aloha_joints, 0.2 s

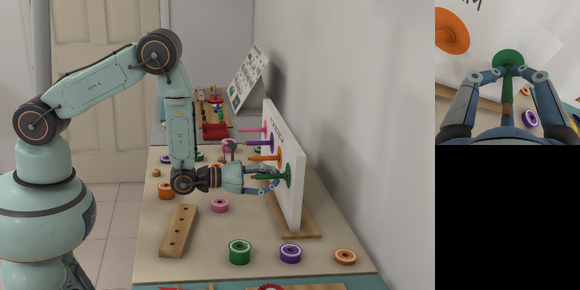R joints 11 49 123 -10 -87 91, 608 -76 148, 100 -1 -1, -1 -100 0, 10, tips 0 -12 146, 12 7 146, -11 7 146. Torso joints 306. Base. Camera 349 -1236 729, 8 92 -38, 100 -8 1
[0.188, 0.847, 2.155, -0.174, -1.523, 1.594, 0.07, 0.000, -0.012, 0.146, 0.012, 0.007, 0.146, -0.011, 0.007, 0.146, 0.306, 0.000, 0.000, 0.000]

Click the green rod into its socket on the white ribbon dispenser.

[0.184, 0.850, 2.126, -0.171, -1.498, 1.597, 0.00, 0.000, -0.004, 0.142, 0.002, 0.001, 0.140, 0.000, 0.001, 0.140, 0.306, 0.000, 0.000, 0.000]
